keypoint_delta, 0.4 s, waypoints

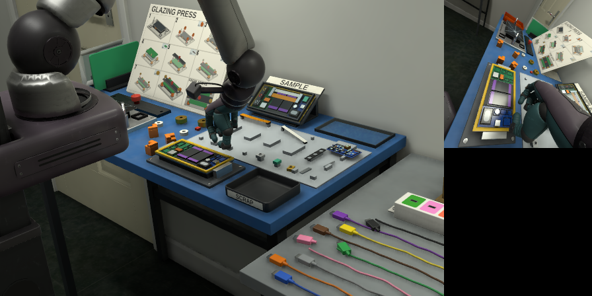R -53 572 1244, -6 100 -3, -39 1 92, 10, tips 17 29 106, 18 64 107, 7 44 73, -10 40 66, -22 39 59. Base. Camera 617, -3 42 91, 100 8 0

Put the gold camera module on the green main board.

R592506465485501509517501504t500501500i500501501m500500501r500500501l501500501 B500500500
